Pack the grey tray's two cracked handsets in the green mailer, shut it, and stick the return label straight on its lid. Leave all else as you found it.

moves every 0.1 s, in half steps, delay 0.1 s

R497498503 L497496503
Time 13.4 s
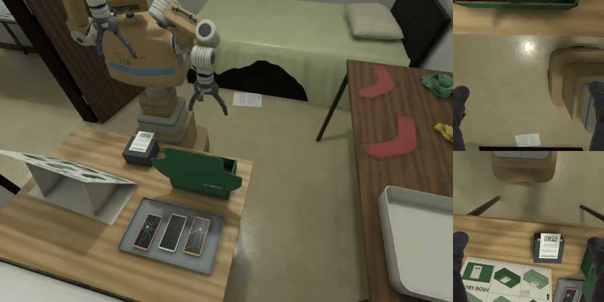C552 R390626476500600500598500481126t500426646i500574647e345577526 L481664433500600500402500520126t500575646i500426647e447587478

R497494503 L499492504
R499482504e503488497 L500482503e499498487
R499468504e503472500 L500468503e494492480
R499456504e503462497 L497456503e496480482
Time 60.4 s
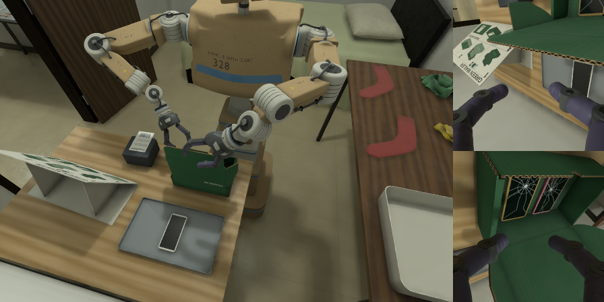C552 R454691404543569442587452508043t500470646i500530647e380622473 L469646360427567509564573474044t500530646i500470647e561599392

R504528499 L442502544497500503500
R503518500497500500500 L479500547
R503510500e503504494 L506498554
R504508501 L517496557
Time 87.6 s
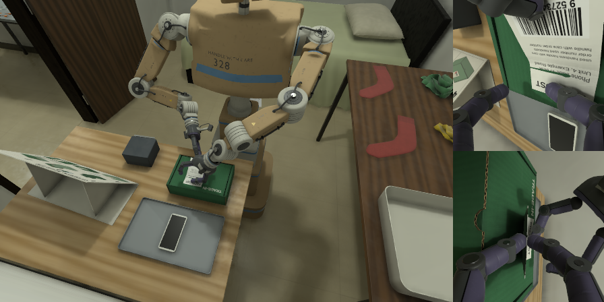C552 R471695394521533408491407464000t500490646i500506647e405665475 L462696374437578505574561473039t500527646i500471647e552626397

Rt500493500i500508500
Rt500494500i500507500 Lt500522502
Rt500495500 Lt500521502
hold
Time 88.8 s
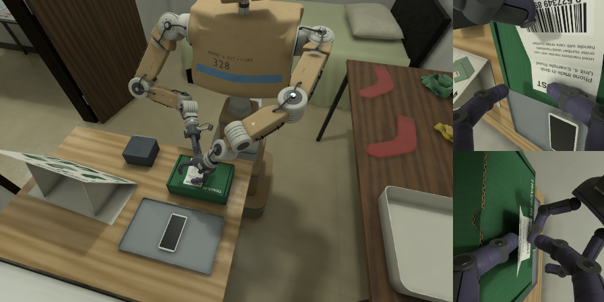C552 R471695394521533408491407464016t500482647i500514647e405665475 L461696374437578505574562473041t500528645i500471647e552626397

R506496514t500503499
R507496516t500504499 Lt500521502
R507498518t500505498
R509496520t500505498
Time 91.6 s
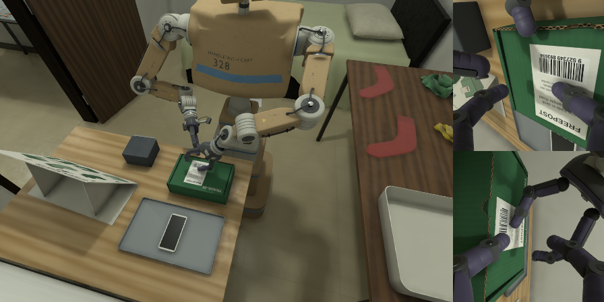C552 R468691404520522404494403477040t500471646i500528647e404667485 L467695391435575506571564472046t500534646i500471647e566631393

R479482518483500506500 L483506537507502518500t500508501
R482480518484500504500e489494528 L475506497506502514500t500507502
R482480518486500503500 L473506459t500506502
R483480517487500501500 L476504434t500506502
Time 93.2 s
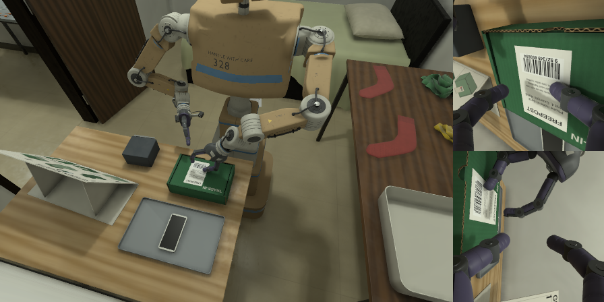C552 R459683412518504402499400496040t500471646i500528647e399664496 L474695392438578506574562473047t500534647i500471647e571630392

L547442513
L569436484t500497500
L589446467t500494499
L597450459t500494499
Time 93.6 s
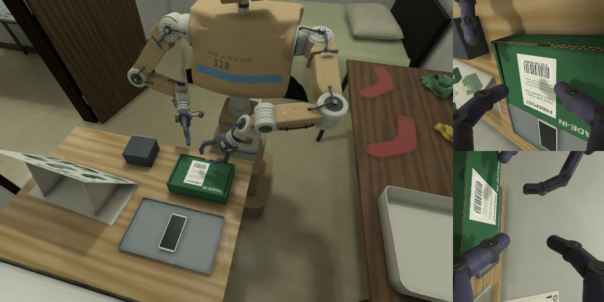C552 R459683411519504402499400496040t500471646i500528647e399664496 L487684389437578506574562473046t500534647i500471647e585625389

L592456462
L576464469
L552474479
L528486489
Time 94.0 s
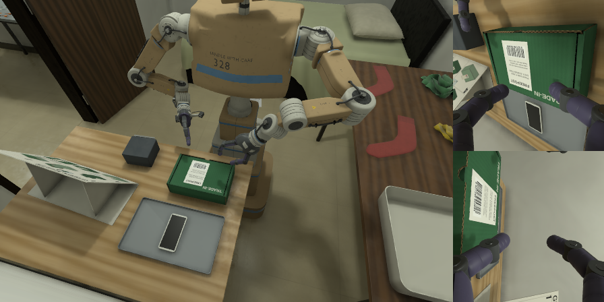C552 R459683411518504402499400496040t500471646i500528647e399664496 L502677382437577506574562473043t500531646i500471647e599620390

L508494497e506490500
hold
hold
hold
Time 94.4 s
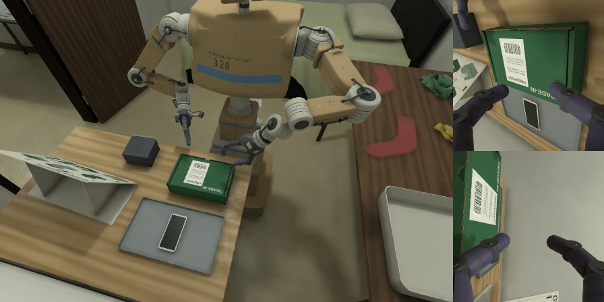C552 R459683411518504402499400496040t500471646i500528647e399664496 L503677382437578507574562473043t500531646i500471647e600619390

hold
hold
R501496504
hold
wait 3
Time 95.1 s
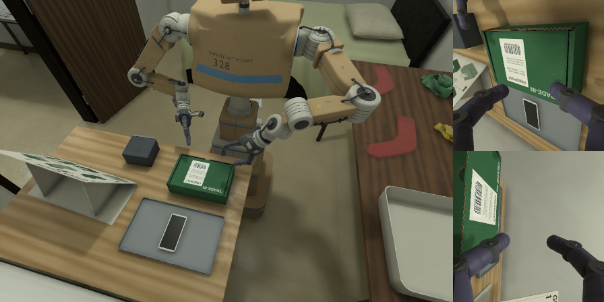C552 R459682412518504402499400496040t500471646i500528647e399664496 L503677382437578507574562473043t500531646i500471647e600619390

R501498501
hold
hold
hold
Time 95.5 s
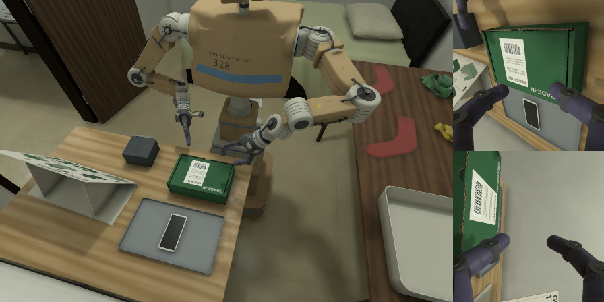C552 R459682412518504402499400496040t500471646i500528647e399664496 L503677382437578507574562473043t500531646i500471647e600619390

hold
hold
hold
hold
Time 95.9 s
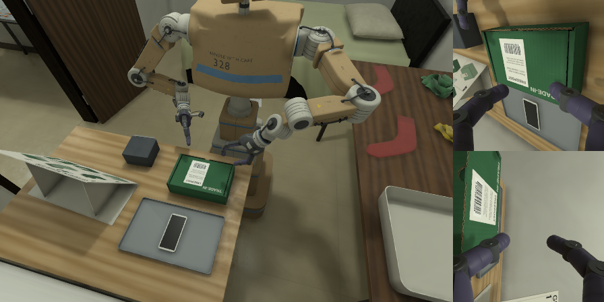C552 R459682412518504402499400496040t500471646i500528647e399664496 L503677382437578507574562473043t500531646i500471647e600619390

done
